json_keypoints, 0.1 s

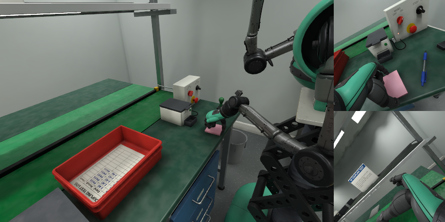R 457 57 1401, 44 89 -6, 90 -44 7, 96, tips 15 -12 123, 21 106 124, 4 106 125, -13 107 122, -28 104 102. L 368 13 783, 2 -22 -98, -100 -10 1, 49, tips 15 -3 125, 15 -89 126, 6 -44 68, -10 -40 60, -21 -40 54. Camera 102 727 1300, 54 -68 -48, -80 -59 -7
{"right": {"points": [404.1, -49.9, 1408.4, 405.3, 82.9, 1396.8, 509.2, 32.0, 1405.4], "thumb": [15.0, -12.0, 123.1], "index": [21.1, 105.6, 124.2], "middle": [4.0, 106.3, 125.3], "ring": [-12.5, 106.7, 121.6], "little": [-28.1, 104.4, 102.2]}, "left": {"points": [366.3, 39.2, 900.5, 334.0, 10.0, 783.5, 402.2, 16.8, 783.1], "thumb": [14.9, -2.8, 125.1], "index": [15.0, -89.0, 126.1], "middle": [6.1, -43.7, 67.9], "ring": [-9.9, -39.9, 60.1], "little": [-21.1, -39.7, 54.1]}}

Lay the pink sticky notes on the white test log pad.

{"right": {"points": [403.3, -50.0, 1408.4, 404.5, 82.8, 1396.8, 508.4, 31.9, 1405.4]}, "left": {"points": [366.1, 39.0, 921.4, 340.1, 10.6, 804.6, 393.6, 15.4, 803.9], "thumb": [15.8, -16.3, 125.1], "index": [15.9, -76.3, 126.0], "middle": [6.1, -43.7, 65.3], "ring": [-9.9, -41.0, 57.4], "little": [-20.8, -39.8, 52.8]}}
